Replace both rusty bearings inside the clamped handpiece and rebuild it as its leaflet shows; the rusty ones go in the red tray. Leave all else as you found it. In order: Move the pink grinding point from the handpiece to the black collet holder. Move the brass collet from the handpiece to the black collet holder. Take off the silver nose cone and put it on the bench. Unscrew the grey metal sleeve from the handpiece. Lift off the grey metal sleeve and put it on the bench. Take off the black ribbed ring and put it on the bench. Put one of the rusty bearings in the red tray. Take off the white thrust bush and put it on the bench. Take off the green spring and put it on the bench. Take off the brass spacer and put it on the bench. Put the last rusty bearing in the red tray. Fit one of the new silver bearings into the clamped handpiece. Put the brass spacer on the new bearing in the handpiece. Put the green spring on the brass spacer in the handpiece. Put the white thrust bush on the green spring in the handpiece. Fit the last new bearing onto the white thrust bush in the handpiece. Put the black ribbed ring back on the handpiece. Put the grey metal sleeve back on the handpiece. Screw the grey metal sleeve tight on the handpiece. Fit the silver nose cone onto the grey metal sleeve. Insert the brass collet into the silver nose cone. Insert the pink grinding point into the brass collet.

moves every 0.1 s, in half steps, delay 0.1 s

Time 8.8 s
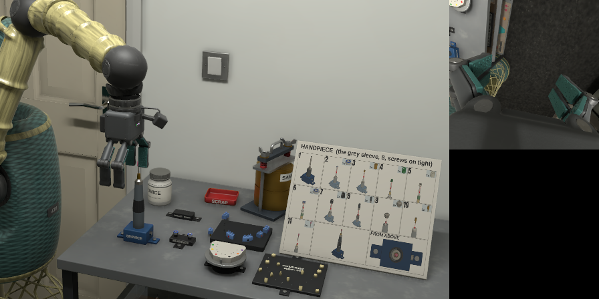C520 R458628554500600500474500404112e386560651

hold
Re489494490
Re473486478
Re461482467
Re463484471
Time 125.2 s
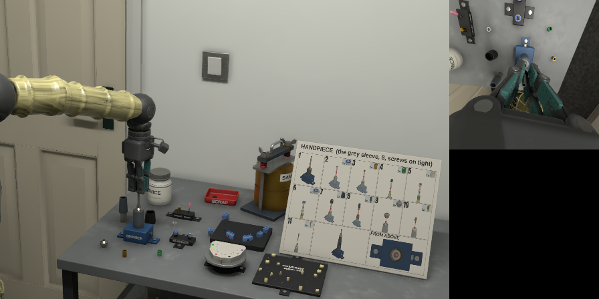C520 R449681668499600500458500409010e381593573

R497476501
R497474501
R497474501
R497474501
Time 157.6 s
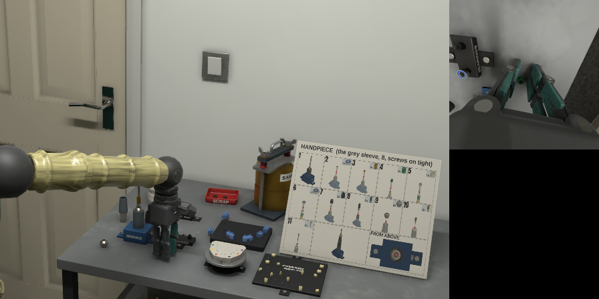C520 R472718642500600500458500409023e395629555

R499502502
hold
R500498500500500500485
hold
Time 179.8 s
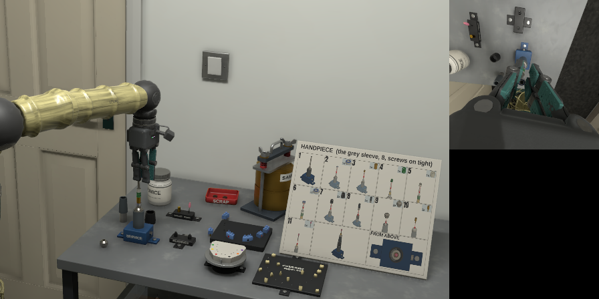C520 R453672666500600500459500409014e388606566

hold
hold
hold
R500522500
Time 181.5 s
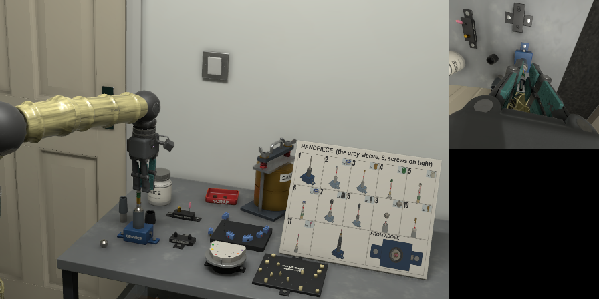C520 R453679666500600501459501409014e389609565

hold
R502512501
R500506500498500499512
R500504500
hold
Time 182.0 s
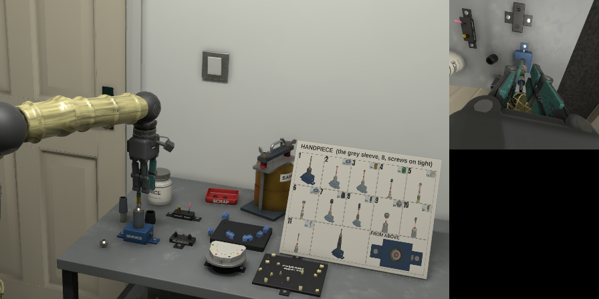C520 R454680666500600500459500409026e389608565

hold
R499496502
R502486501
R500470500
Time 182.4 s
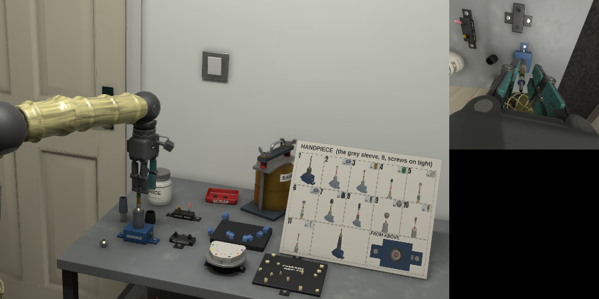C520 R454679666500600500459500409026e389608565

R499454502e493492501
R498446504500496500500
R501452516500488500500
R502462532500480500516
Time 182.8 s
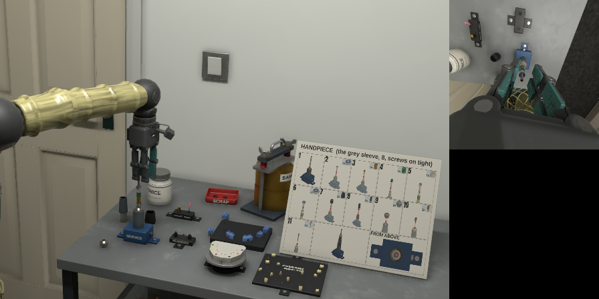C520 R454670666500600500461500408026e388606566

R501478561500476500500e525484544
R502496581500476500500e539484560
R505518594500476500500e547488568
R506536592500476500500e550496570
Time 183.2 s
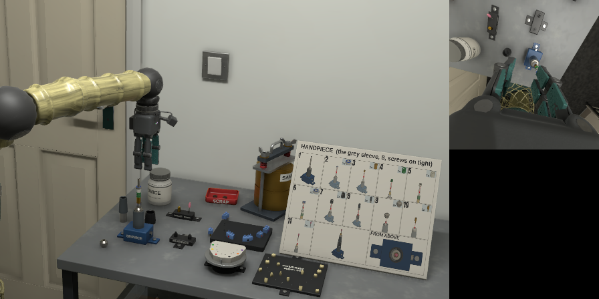C520 R454666680500600500477500403042e392602574

R504560573500476500500e548510555
R503582553500476500500e545524536
R501598530502476501500e542534519
R501600516502476501500e537538507
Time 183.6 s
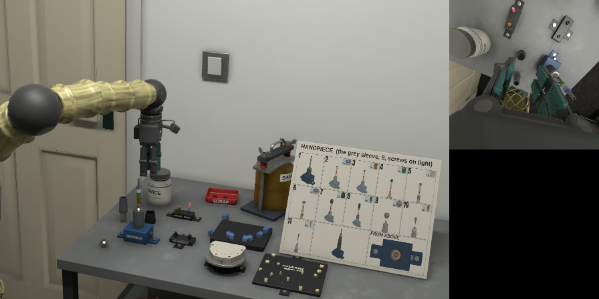C520 R455680694500600499495499400042e402604587

R499594506501476498500e531540500
R499586502501476498500e526538497
R498572499500476500500e521534497
R500556500500478500500e519528498
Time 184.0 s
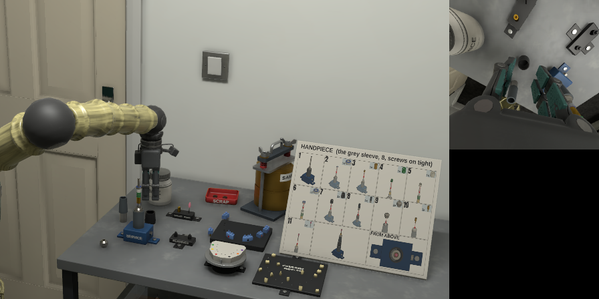C520 R455700695500600500513500401042e410612588

R499538502500486500500
R497526501500494500500
R500512500
hold
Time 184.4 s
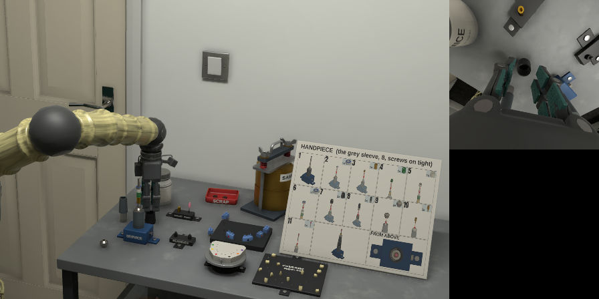C520 R455708695500600499522499402042e413616589

hold
hold
R499516502
R496530503
R496534503e511516501
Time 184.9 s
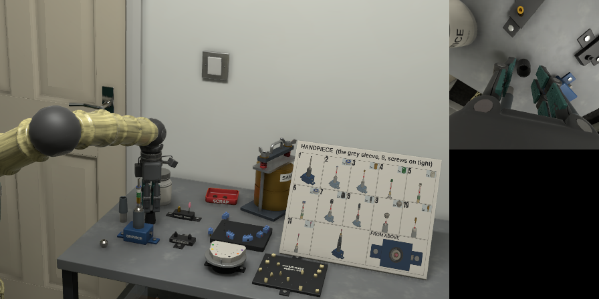C520 R455709695500600500522500402042e413616589

R499528502
R500516500
R500504500
hold
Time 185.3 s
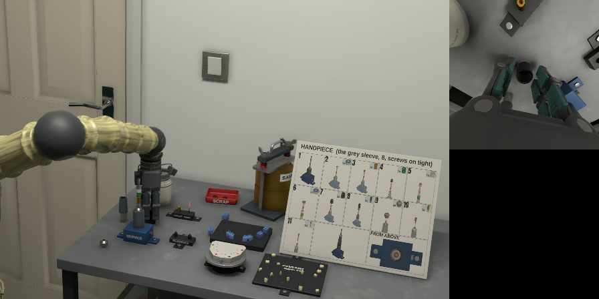C520 R455715696500600500522500402042e415619589

R500500500500500500482
R500500500
hold
hold
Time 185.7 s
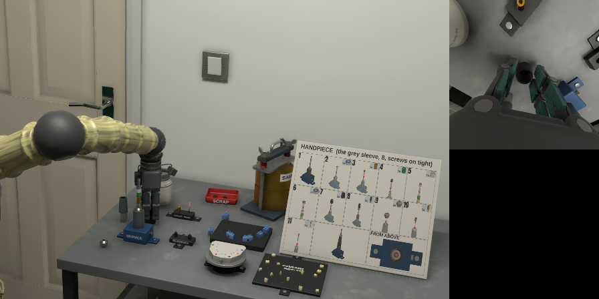C520 R455715696500600500522500402029e415619589

hold
R499500502500500500494
hold
hold
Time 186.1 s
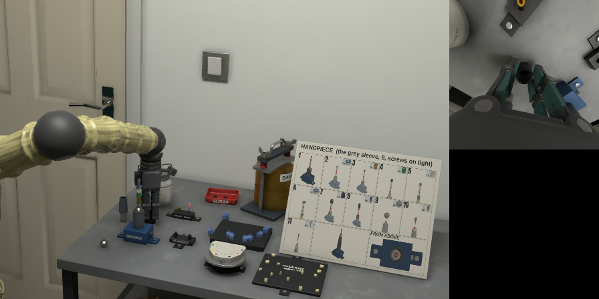C520 R455715696500600500522500402028e415619589

hold
R500484500500498500500
R500466500500494500500
R500442500500482500500e486488488
R499424497500470500500e484488483
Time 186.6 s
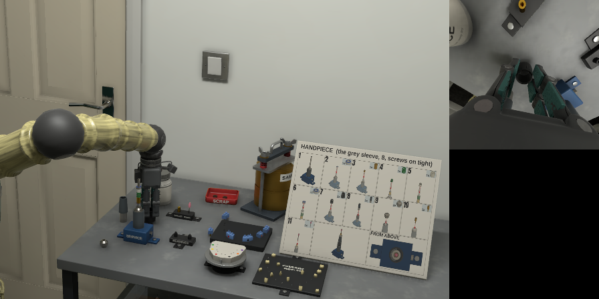C520 R455712696500600500524500403028e414617589

R499410493500464500500e478484480
R496400489500462500500e475480479
R495396484499462502500e473482478
R495398478499464502500e472484475
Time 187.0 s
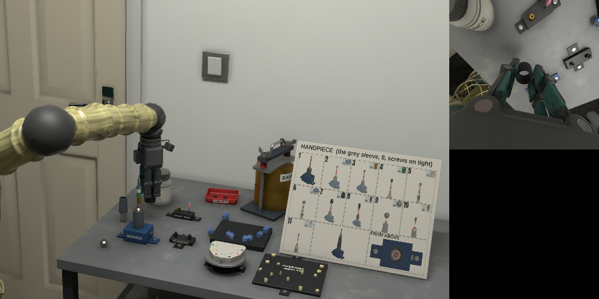C520 R454693694500600500547500412028e409614585

R494402468500464500500e470488470
R491406455500464500500e470492462
R488414443500464500500e467500454
R488428434499464502500e465506449
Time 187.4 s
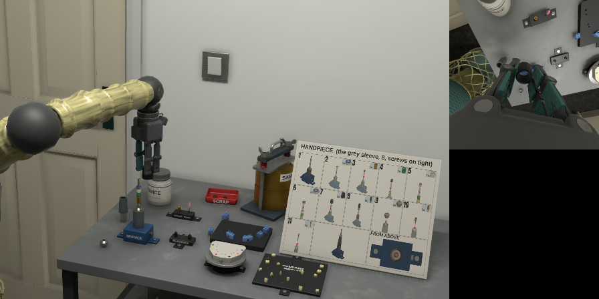C520 R453672687501600501569500428028e403612578

R486452428497464501500e467516445
R487476431497464501500
R489504445499466502500
R493524465499470502500
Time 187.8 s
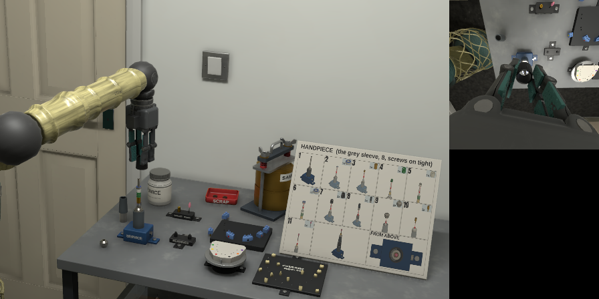C520 R450660672500600500586500449028e396615566

R499538484500482500500
R499542497
R499534502e507516495
R499524502e506514496
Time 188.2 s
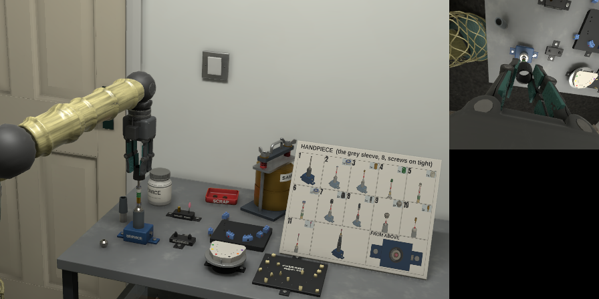C520 R450667667500600500592500462028e395620561

R500512500
hold
R499500502
hold
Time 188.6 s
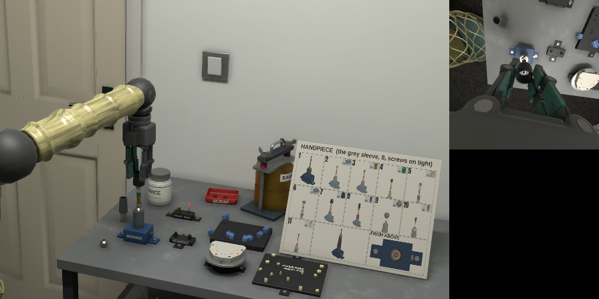C520 R450671667500600501592500461028e395621560

hold
hold
R499514502
R499528502
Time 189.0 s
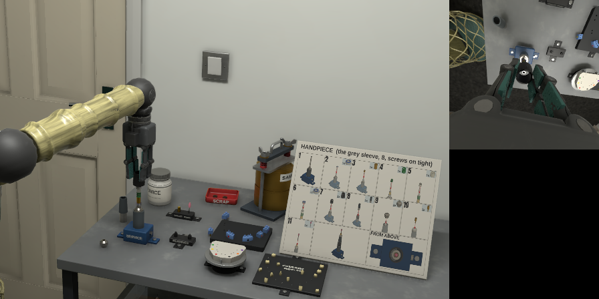C520 R450671667500600500592500461028e395621560

R499540502
R499544502
R499548502e509520496
R500548500e509522496
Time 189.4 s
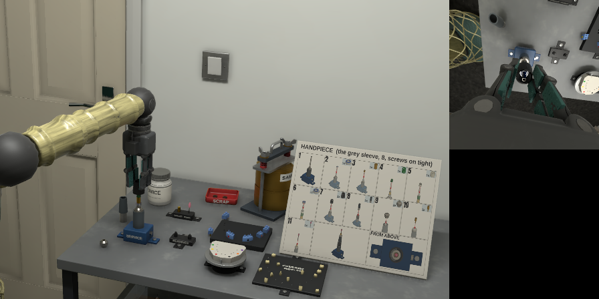C520 R450679668500600500592500461028e396624560

R500544500e508518497
R500536500e506514496
R499526502
R499518502
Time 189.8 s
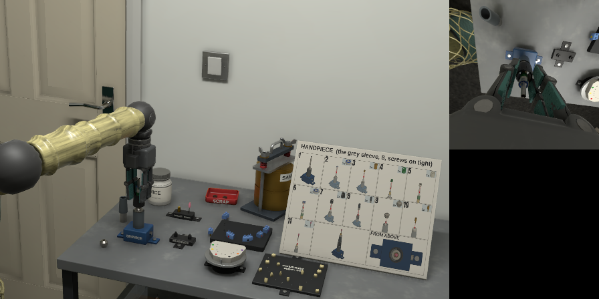C520 R450688668500600500592500461028e398627559

R500514500
R500510500
R500506500
R499502502
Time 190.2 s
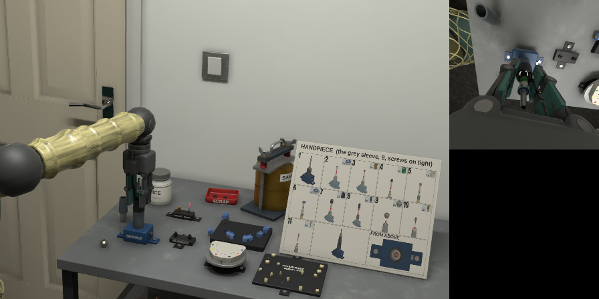C520 R450692668500600501592500461028e399629559

hold
hold
R499502502500500500514
hold
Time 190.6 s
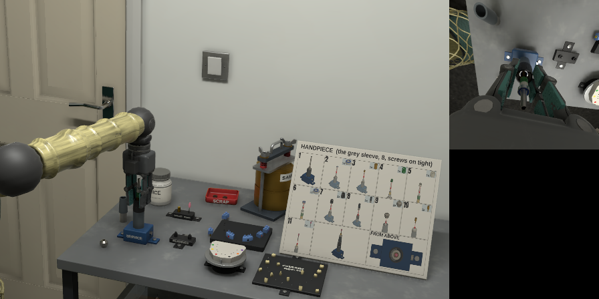C520 R450692668500600500592500461028e399628559

hold
hold
R500490500
R500474500
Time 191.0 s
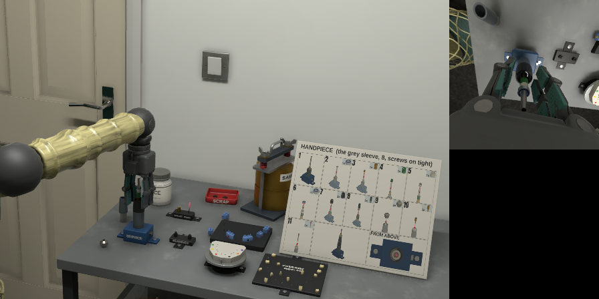C520 R450692668500600500592500461042e399629559

R499458502
R499444502e494484504
R499438502e493484505
R500436500e492480507
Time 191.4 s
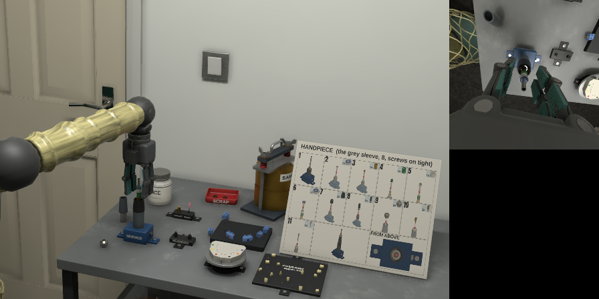C520 R450682668500600501592500461042e397626559

R499436502500496500500e494480508
R498436504500488500500
R489448517498478499500
R479464537497468501500
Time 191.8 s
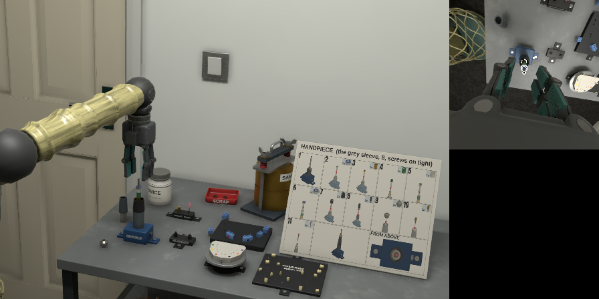C520 R449669668500600501594500467042e396622560

R468482560499462502496
R459494573500460500500e526486542
R455510578500462500500e531490545
R456524579500462500500e535494546
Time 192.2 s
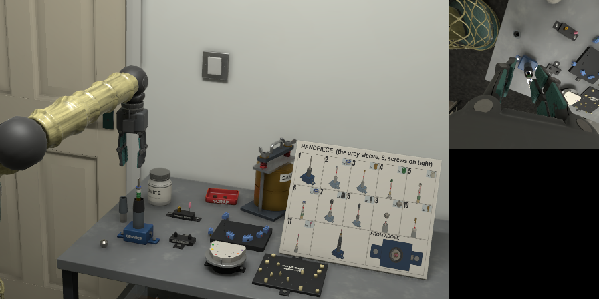C520 R442665681500600500600500494038e399617568

R463542569500462500500
R470564552502462501500
R481578533502462501500e532532516
R490586515502462501500e532544507
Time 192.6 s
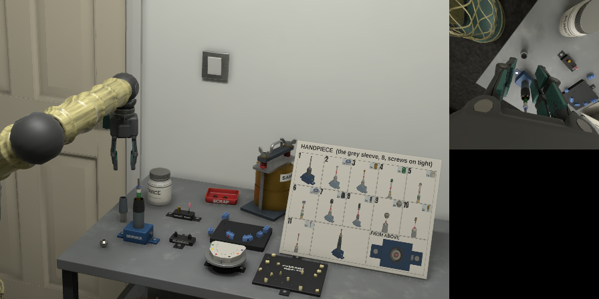C520 R434676694500600500597500523038e406617577

R496582507500460500500e527544500
R499570502500460500500e521540497
R500552500500470500500
R500536500502484501500
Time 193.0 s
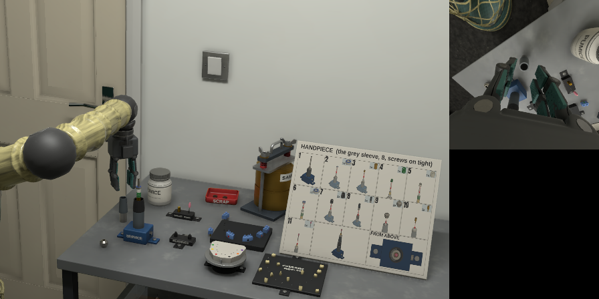C520 R434692695500600499587500549038e412626578

R499520502502494501500
R497508501500498500500
hold
R500500500
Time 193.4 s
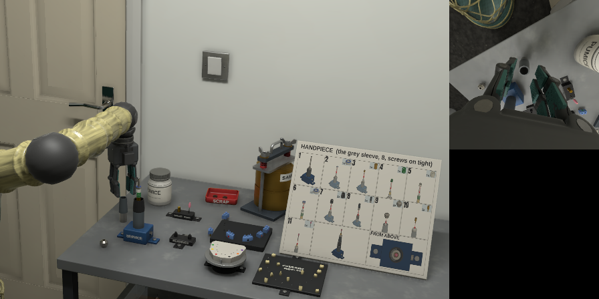C520 R434696695500600500584500554038e413628578

hold
hold
R500516500
R500536500
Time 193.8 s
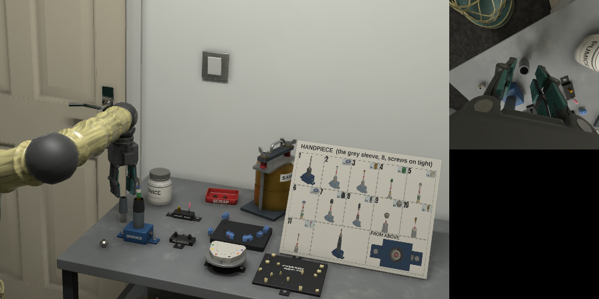C520 R434697695500600500584500554038e413628578

R502552501e513524500
R502554501e515528501
R500546500
R497530501
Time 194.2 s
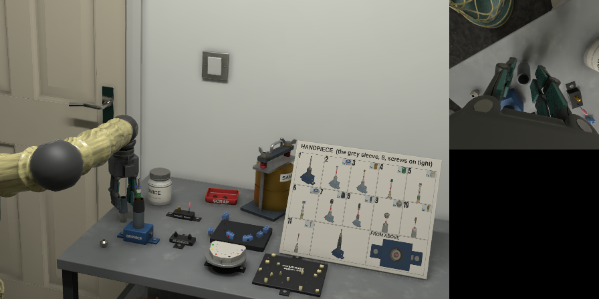C520 R434707695500600500584500554038e416633578

R497514501
hold
hold
R500500500500500500477
hold
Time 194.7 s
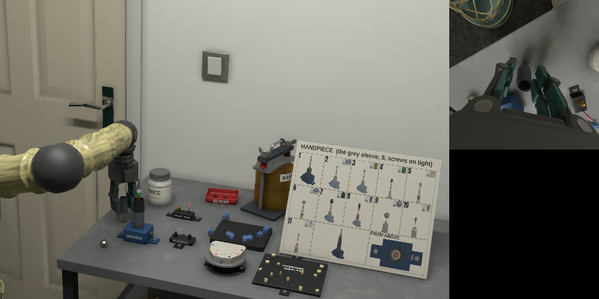C520 R434710695500600500584500554038e417634578

hold
hold
hold
hold
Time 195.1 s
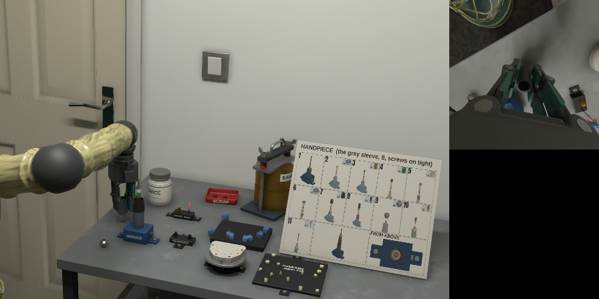C520 R434710695500600500584500554024e417634578

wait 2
R499484502500488500500
R499464502500476500500
R500440500500472500500e490488493
R502422496500472500500e486484493
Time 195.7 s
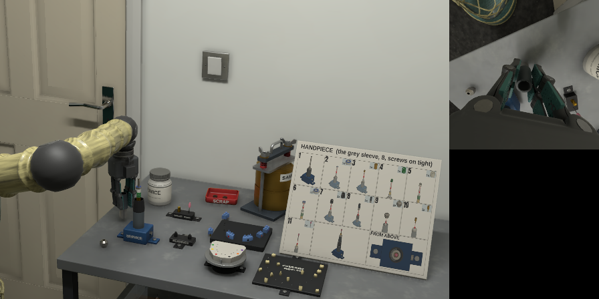C520 R434705695500600500578500563024e416633578

R504406493500472500500e481474493
R505396489500470500500e479470492
R508394484499470502500e480474490
R514396476499472502500e479478488
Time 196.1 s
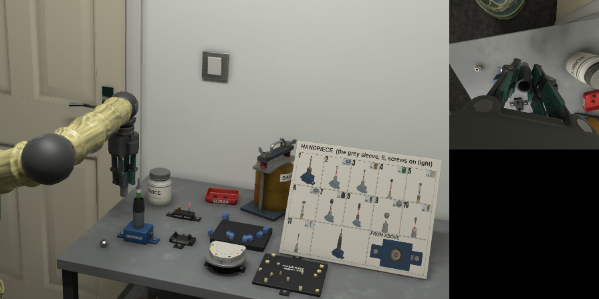C520 R435685693500600500562499578024e412628576

R520402465500472500500e478484482
R524408456498472499500e478488478
R532418444498472499500e478496473
R538432436498472499500e478504469
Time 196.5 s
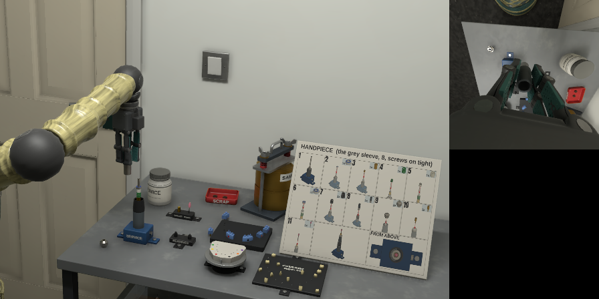C520 R439664685500600500545500589024e407625572

R539456430500472500500e479514465
R537478434500472500500e484522465
R530504448498474499500e491526473
R521524468498476499500
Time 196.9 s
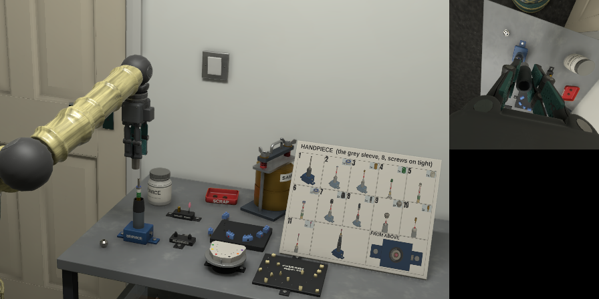C520 R448656671500600501525499597024e403627564

R509536487
R502540496500496500500
R498536499
R499526502
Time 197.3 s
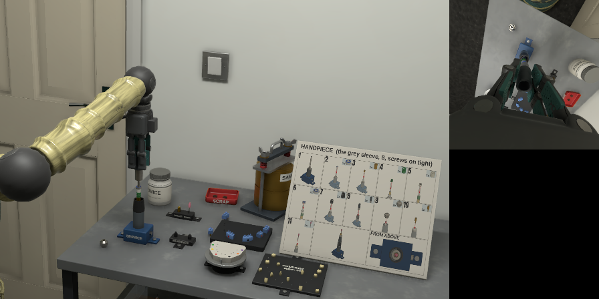C520 R450664668500600500517500599024e402632561

R499512502
hold
hold
R500506500
R500514500
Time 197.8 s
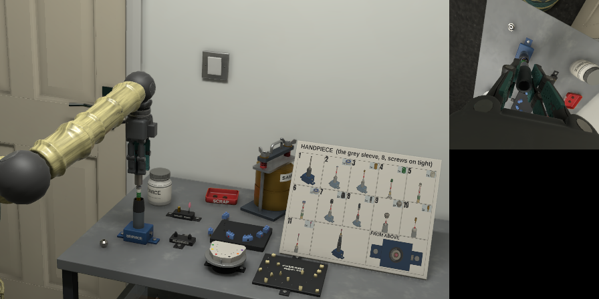C520 R449666668500600500517500599024e402633560

R500516500
R499512502
R499506502
R499502502
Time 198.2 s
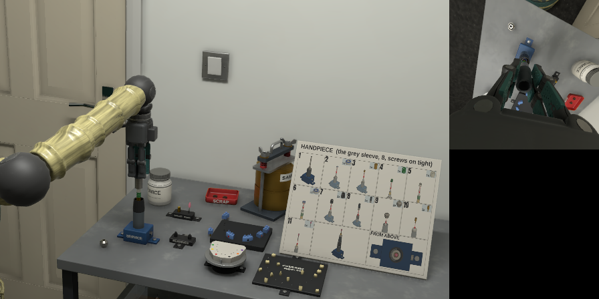C520 R450669667500600500517500599024e402634559

hold
hold
R499510502e504510500
R499522502
R500530500
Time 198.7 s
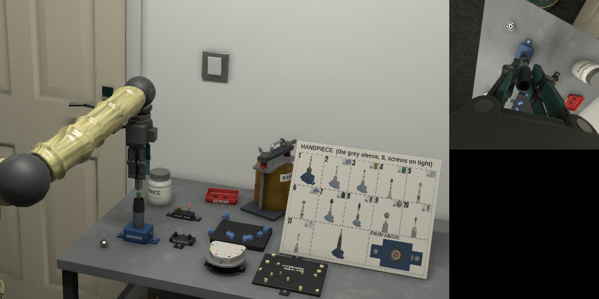C520 R450670668500600500517500599024e403635559

R500528500
R498522499
R499516502
R499514502
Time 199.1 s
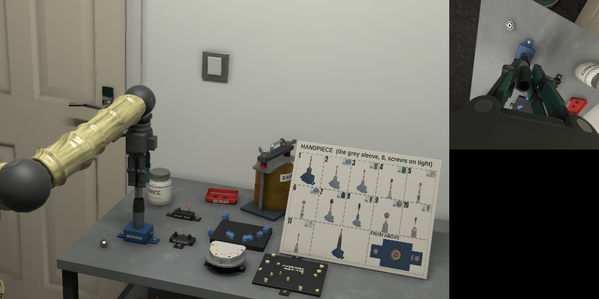C520 R450676667500600500517500599024e403637558

R499512502
hold
hold
hold
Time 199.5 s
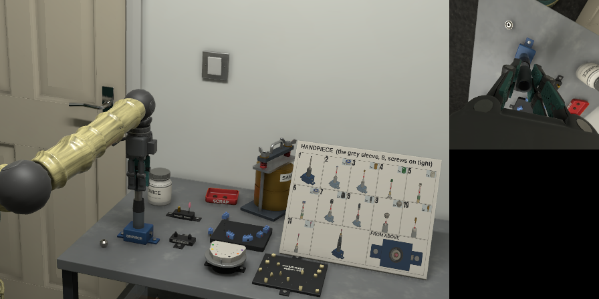C520 R450679668500600500517500599024e403638558

R500500500
R500502500
R500504500
R499506502
R499510502
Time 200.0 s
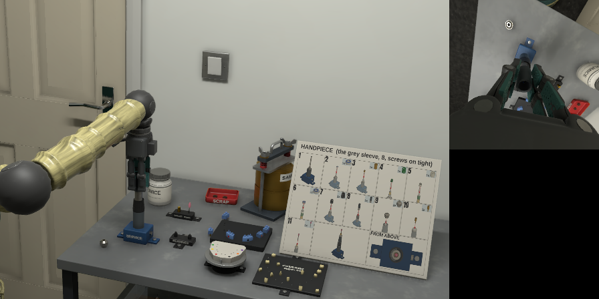C520 R450679667500600500517500599024e403638558

R499510502
R500510500
R500510500
R499510502e504510500
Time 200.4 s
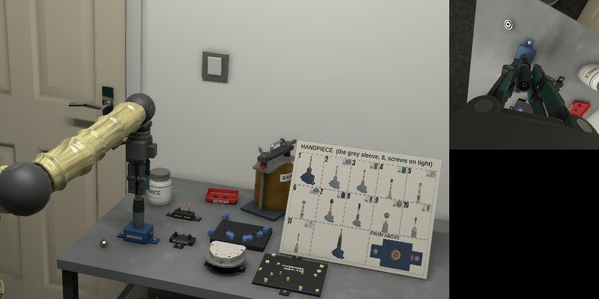C520 R450682667500600500517500599024e403639558

R499508502
R499510502
R499510502
R499510502
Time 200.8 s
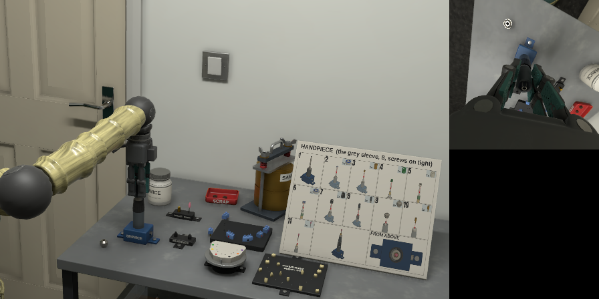C520 R450684668500600500517500599024e404641557

R500510500
R498510499
R499510502
R499512502
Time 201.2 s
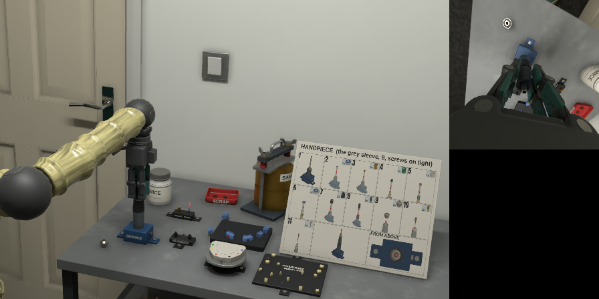C520 R450685668500600500517500599024e404641557

R500500500
hold
hold
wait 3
R499500502498544499500
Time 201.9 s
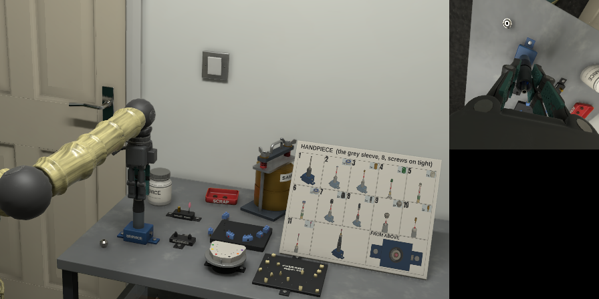C520 R450685668500600500517500599024e404641557

R499502502498588499500e495484502
R499502502500604500500
R500502500500606500500e493482501
R500502500500606500500
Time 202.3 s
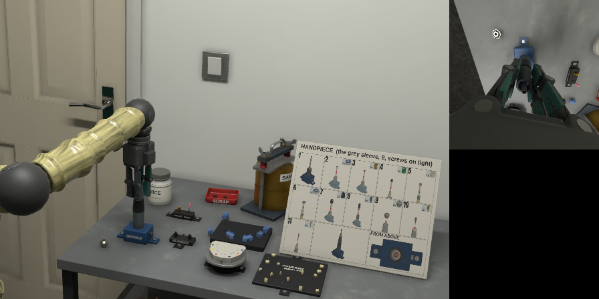C520 R450685668500600500563500578024e402638558

R500502500500606500500e492480503
R499502502500604500500
R499502502500604500500e492480503
R499502502500604500500
